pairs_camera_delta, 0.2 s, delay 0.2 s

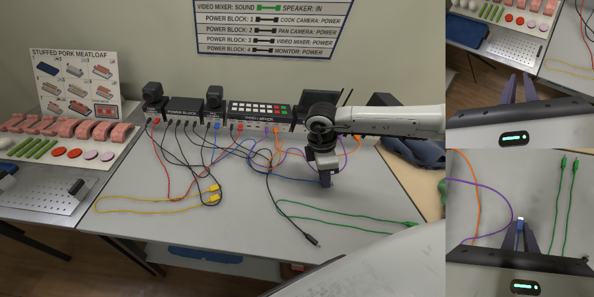R 337 106 584, 39 70 60, -16 70 -70, 19. L -475 140 339, -18 28 94, 93 -26 26, 20. Base. Head -22 45. Camera 504, 0 -71 -71

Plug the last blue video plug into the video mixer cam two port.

R: position x=-44 y=-9 z=+1 rotation rx=-0.1 ry=+0.0 rz=-0.2 grip=-19 | L: position x=+0 y=+0 z=+0 | head pan=+0.1 tilt=+0.0
